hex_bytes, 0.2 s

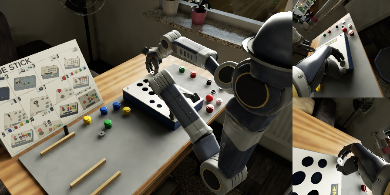R 43 634 1004, 0 100 0, -45 0 89, 25, tips 15 27 123, 24 67 125, 6 66 124, -10 42 56, -22 41 51. L 122 634 703, 0 100 -1, -46 -1 -89, 26, tips 14 -26 124, 24 -67 125, 6 -66 124, -10 -42 56, -22 -42 51. Base. Camera 715, 1 62 78, 100 -2 0

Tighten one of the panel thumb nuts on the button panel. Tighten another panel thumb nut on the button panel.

7FB7FA8017FC7FC3B7AAB7FC7E680D7F480D80D80180D80D8017FC81280C7F08368067FE80080081139AAEC8008008008008008008007F180D80080083380C811838800800800
